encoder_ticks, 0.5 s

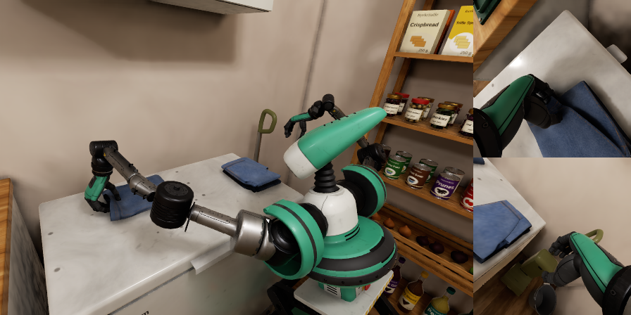R joints 132 78 -63 115 -83 93 -154, 482 -289 1042, 6 1 -100, 97 25 6, 46, tips 14 16 124, 21 77 126, 4 78 126, -12 78 122, -27 80 109. L joints 133 47 -112 40 92 -96 80, 652 504 871, 0 -43 -90, 0 -90 43, 28, tips 15 -18 125, 21 -61 126, 4 -59 126, -12 -56 122, -28 -58 109. Torso joints 81. Base. Camera -138 620 1420, 67 -60 -44, -64 -77 8
3549,2933,1330,3360,1104,3111,293,46,14,16,124,21,77,126,4,78,126,-12,78,122,-27,80,109,3566,2584,773,2508,3099,960,2957,28,15,-18,125,21,-61,126,4,-59,126,-12,-56,122,-28,-58,109,81,0,0,2048

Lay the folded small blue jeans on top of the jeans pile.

3549,2932,1329,3360,1103,3111,293,46,15,16,124,21,77,126,4,77,126,-12,77,122,-27,80,109,3562,2584,774,2510,3100,961,2959,7,15,-23,124,21,-50,125,4,-47,125,-13,-48,121,-27,-49,109,81,0,0,2048
